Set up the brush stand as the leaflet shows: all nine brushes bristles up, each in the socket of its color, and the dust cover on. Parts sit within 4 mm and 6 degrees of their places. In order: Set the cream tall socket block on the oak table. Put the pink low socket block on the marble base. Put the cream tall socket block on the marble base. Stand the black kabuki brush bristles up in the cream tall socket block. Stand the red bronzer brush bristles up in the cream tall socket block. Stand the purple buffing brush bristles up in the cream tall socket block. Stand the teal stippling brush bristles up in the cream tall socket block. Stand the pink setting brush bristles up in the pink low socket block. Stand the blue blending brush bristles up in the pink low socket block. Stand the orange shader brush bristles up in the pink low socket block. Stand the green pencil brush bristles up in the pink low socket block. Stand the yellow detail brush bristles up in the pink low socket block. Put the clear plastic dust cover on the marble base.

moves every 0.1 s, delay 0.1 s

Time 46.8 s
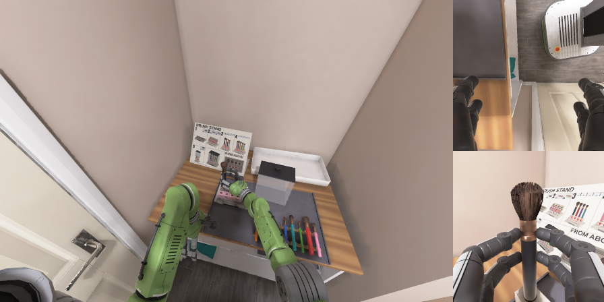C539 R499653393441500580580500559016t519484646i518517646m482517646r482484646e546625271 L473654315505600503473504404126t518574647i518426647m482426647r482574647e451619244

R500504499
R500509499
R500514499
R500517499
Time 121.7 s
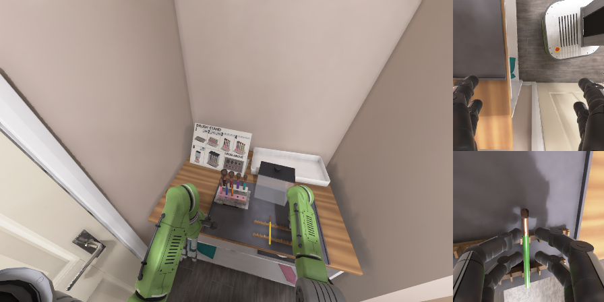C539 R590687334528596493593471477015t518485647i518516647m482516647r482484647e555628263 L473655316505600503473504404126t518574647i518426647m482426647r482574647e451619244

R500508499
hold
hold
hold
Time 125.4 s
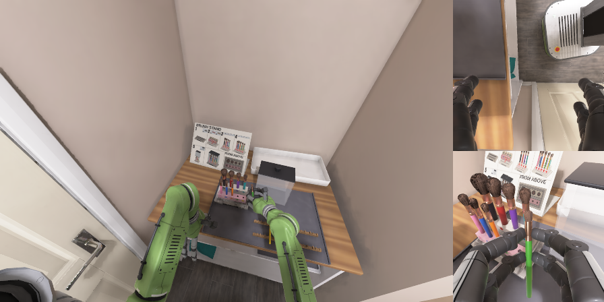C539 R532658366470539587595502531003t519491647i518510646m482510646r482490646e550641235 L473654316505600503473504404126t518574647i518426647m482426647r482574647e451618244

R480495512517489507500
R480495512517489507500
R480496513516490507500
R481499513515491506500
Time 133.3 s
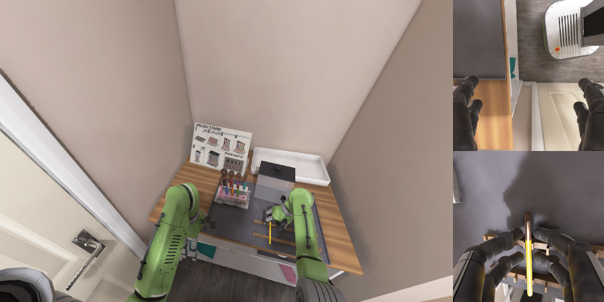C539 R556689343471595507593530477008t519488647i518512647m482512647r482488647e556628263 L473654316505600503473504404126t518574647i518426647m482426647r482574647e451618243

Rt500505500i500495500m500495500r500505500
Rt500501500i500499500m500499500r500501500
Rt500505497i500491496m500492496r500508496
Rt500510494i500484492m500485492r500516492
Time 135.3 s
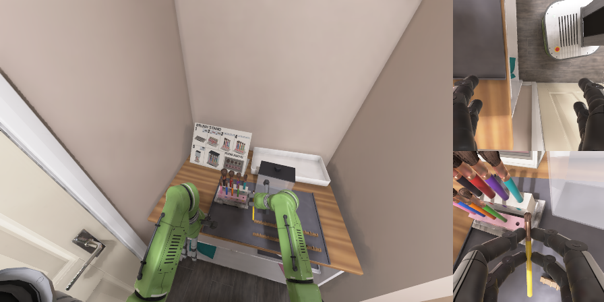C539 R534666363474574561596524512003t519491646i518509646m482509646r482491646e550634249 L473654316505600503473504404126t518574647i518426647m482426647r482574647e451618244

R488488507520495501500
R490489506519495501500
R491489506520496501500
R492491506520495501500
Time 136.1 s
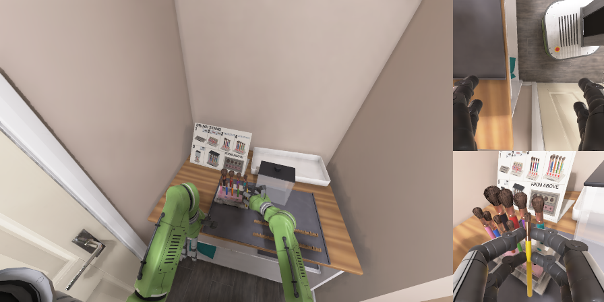C539 R527657370462532587592513536003t519491646i518509646m482509646r482491646e550642239 L473654316505600503473504404126t518574647i518426647m482426647r482574647e451618244

R497496505520494501500
R498496506519495501500
R498498506517495501500
R498501506514495501500
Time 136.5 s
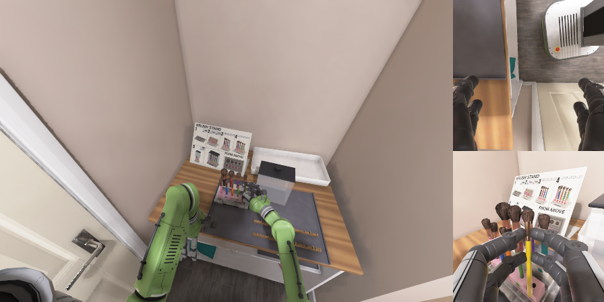C539 R525655372455508589589504545002t519491646i518509646m482509646r482491646e550647240 L473654316505600503473504404126t518574647i518426647m482426647r482574647e451618244

R499504505510497500500
R499504502506498500500
hold
hold
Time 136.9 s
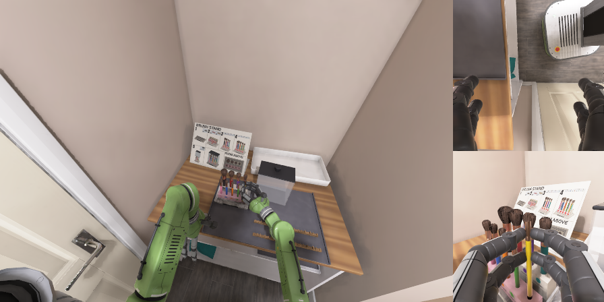C539 R525656374452500587587500548002t519491646i518509646m482509646r482491646e550649242 L473654316505600503473504404126t518574647i518426647m482426647r482574647e451618243

hold
hold
R500501500
R500503500
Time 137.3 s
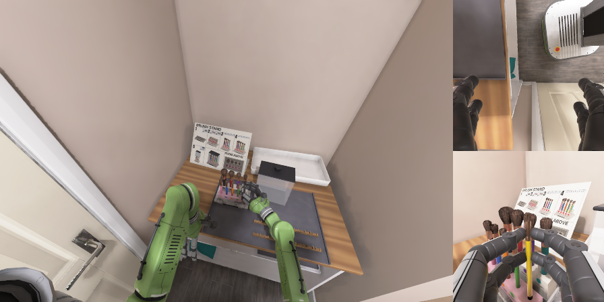C539 R525656374451500587587500549002t519491646i518509646m482509646r482491646e550649243 L473654316505600503473504404126t518574647i518426647m482426647r482574647e451618244

R500503499
R500503499
R500503499
R500505499
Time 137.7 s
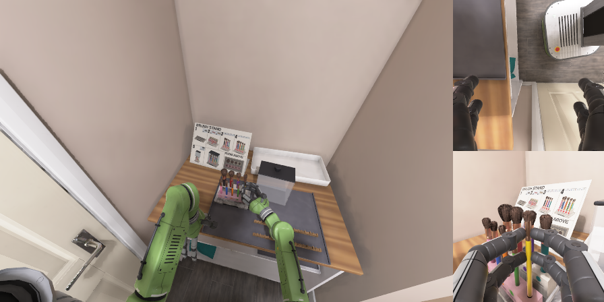C539 R525658374451500587587500549002t519491646i518509646m482509646r482491646e550650243 L473654316505600503473504404126t518574647i518426647m482426647r482574647e451618244

R500508499
R500512499
R500513499
R500513499
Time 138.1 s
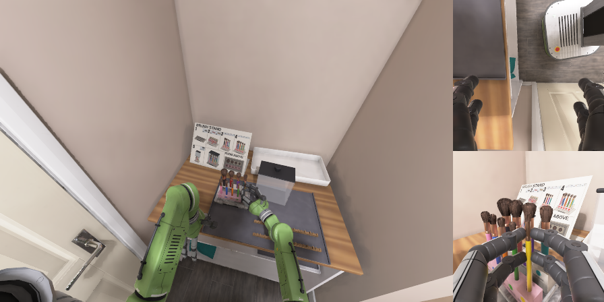C539 R525663374451500587587500549002t519491646i518509646m482509646r482491646e550650243 L473654316505600503473504404126t518574647i518426647m482426647r482574647e451618244

R500511499
R499507499
R499503499
R500500499
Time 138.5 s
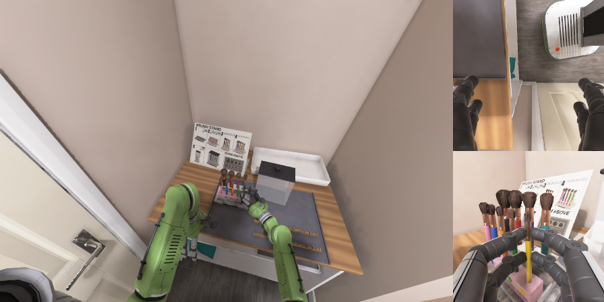C539 R525666374451500587587500549002t519491646i518509646m482509646r482491646e550651244 L473654316505600503473504404126t518574647i518426647m482426647r482574647e451618244

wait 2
Rt500510496i500486494m500487495r500514493
Rt500503498i500495498m500496498r500505498
Rt500499500i500501500m500501500r500499500
Rt500499500i500501500m500501500r500499500
Rt500498500i500502500m500502500r500498500
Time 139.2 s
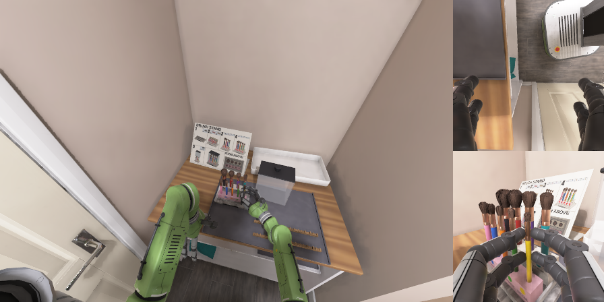C539 R525666374451500587587500549006t519489646i518511646m482511646r482489646e550651244 L473654316505600503473504404126t518574647i518426647m482426647r482574647e451618244

Rt500498500i500502500m500502500r500498500
Rt500494500i500506500m500506500r500494500
Rt500489500i500511500m500511500r500489500
Rt500484500i500516500m500516500r500484500
Rt500482500i500519500m500519500r500481500
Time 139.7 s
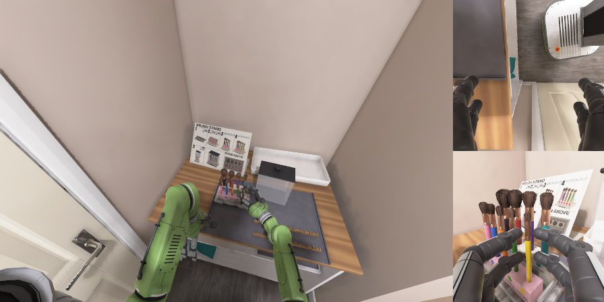C539 R525666374451500587587500549022t519481646i518518646m482518646r482482646e550651244 L473654316505600503473504404126t518574647i518426647m482426647r482574647e451618244

Rt500482500i500520500m500520500r500480500
Rt500482500i500520500m500520500r500480500
Rt500482500i500520500m500520500r500481500
Rt500481500i500519500m500520500r500481500
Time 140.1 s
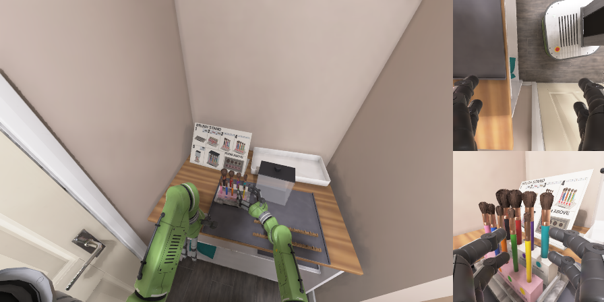C539 R525666374451500587587500549072t519456647i518544647m482544646r482456647e550651244 L473654316505600503473504404126t518574647i518426647m482426647r482574647e451618244

Rt500480500i500519500m500520500r500481500
Rt500484500i500518500m500518500r500481500
Rt500489500
Rt500493500
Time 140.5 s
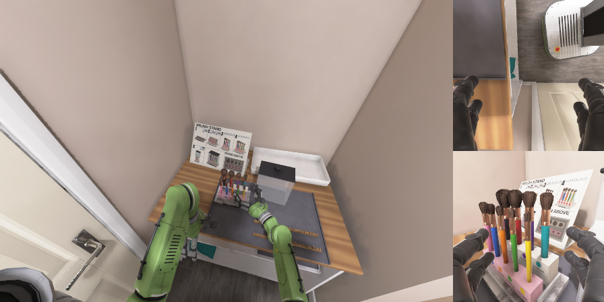C539 R525666374451500587587500549112t519436647i518564647m482564647r482436647e550651244 L473654316505600503473504404126t518574647i518426647m482426647r482574647e451618244

hold
hold
Rt500501500
hold
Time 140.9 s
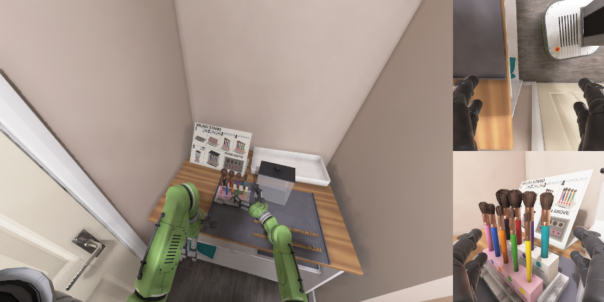C539 R525666374451500587587500549120t519432647i518568647m482568647r482432647e550651244 L473654316505600503473504404126t518574647i518426647m482426647r482574647e451618244

hold
R500499498
R501500497
R504500492
R506499487
R507496483502497500500
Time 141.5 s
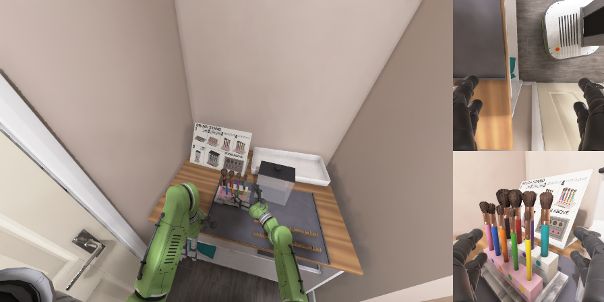C539 R526666372451500587587500549120t519432647i518568647m482568647r482432647e550651241 L473654316505600503473504404126t518574647i518426647m482426647r482574647e451618243

R507493483504493499500
R506489486505488498500
R505483489505485497500
R507477491504484495500
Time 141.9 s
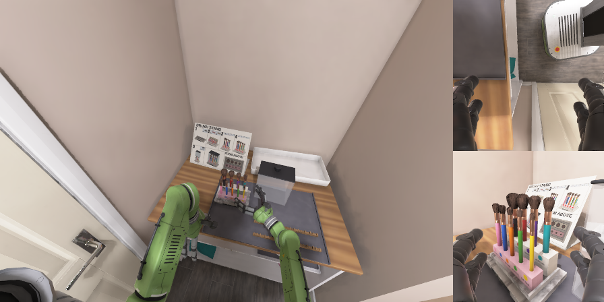C539 R528663366442497581581496558120t519432647i518568647m482568647r482432647e551651242 L473654316505600503473504404126t518574647i518426647m482426647r482574647e451618244

R509474490503485492500
R513469491500486490500
R516467491498488488500
R519465493496490486500
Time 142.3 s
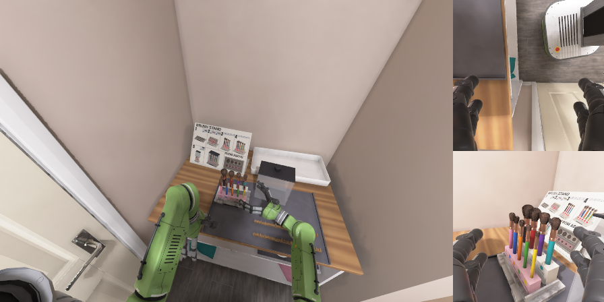C539 R532652362426503568567486573120t519432647i518568647m482568647r482432647e553649247 L473654316505600503473504404126t518574647i518426647m482426647r482574647e451618244

R520467495494493485500
R521469499492495484500
R521471501491497484500
R520473503491498485500
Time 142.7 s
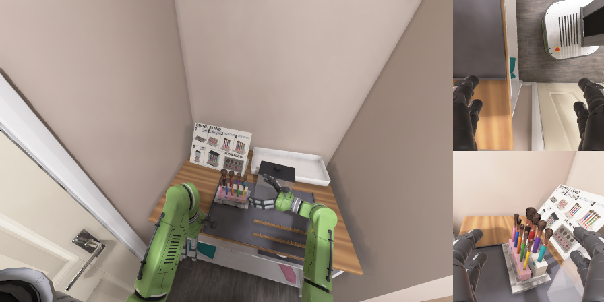C539 R540640360424524560556480580120t519432647i518568647m482568647r482432647e558644256 L473654316505600503473504404126t518574647i518426647m482426647r482574647e451618244

R519475504490499485500
R519478505490500485500
R518480507490500485500
R517482509490500485500
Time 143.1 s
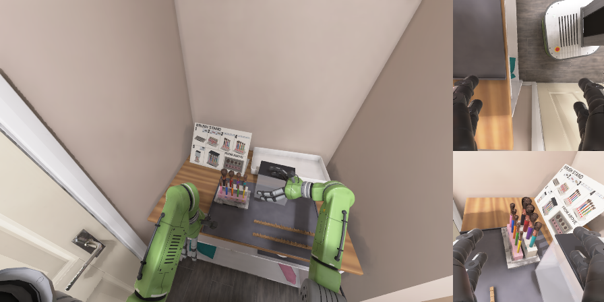C539 R549631362431547554552480583120t519432647i518568647m482568647r482432647e564637268 L473654316505600503473504404126t518574647i518426647m482426647r482574647e451618243

R517483511490500485500
R516485512490501486500
R516487514490501486500
R514490516489500486500
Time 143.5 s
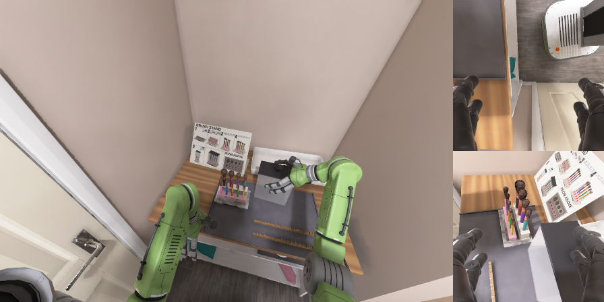C539 R556626367442568546548483586120t519432647i518568647m482568647r482432647e568625281 L473654315505600503473504404126t518574647i518426647m482426647r482574647e451618243

R514492518489499486500
R513495521489498486500
R513498523489498486500
R510503526489497487500
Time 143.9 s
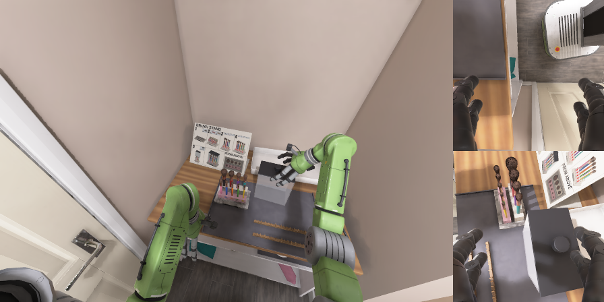C539 R563624375456584532543488590120t519432647i518568647m482568647r482432647e569611295 L473654315505600503473504404126t518574647i518426647m482426647r482574647e451618243

R509508528489496488500
R506517528489495490500e497470533
R504523526491495492500e497477530 Le500498501
R502523517495497495500e498490516 Le501502502
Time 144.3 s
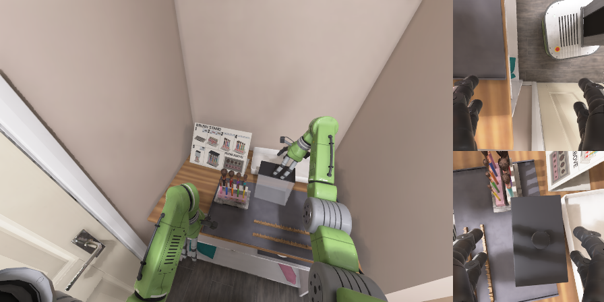C539 R567630386468594514536499593120t519432647i518568647m482568647r482432647e568598309 L473655315505600503473504404126t518574647i518426647m482426647r482574647e451618243

R500518508499499497500
R500510501
hold
R500500498501500500500
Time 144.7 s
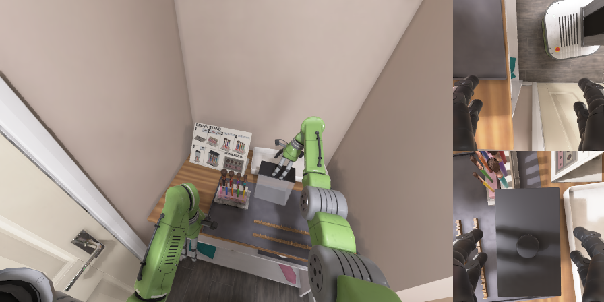C539 R567635389471595510534500594120t519432647i518568647m482568647r482432647e568598310 L473654315505600503473504404126t518574647i518426647m482426647r482574647e451618243

R499500499
hold
hold
hold
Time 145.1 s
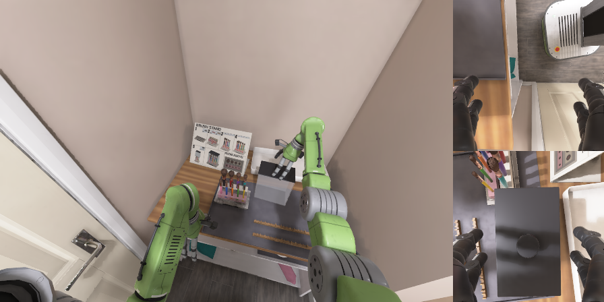C539 R567636389471595511534500594120t519432647i518568647m482568647r482432647e568598311 L473654315505600503473504404126t518574647i518426647m482426647r482574647e451618243

R499499498
hold
R499499498
hold
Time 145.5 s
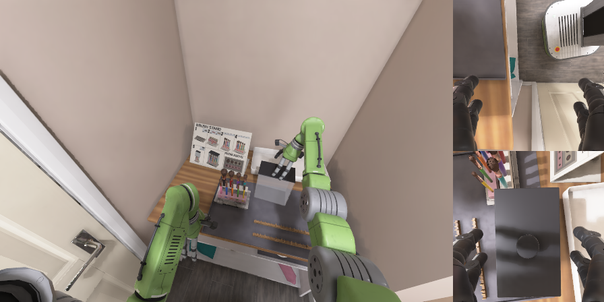C539 R567636389471595511534500594120t519432647i518568647m482568647r482432647e568598310 L473654315505600503473504404126t518574647i518426647m482426647r482574647e451618243

hold
R500506498
R500513497
R500517497
R500516498
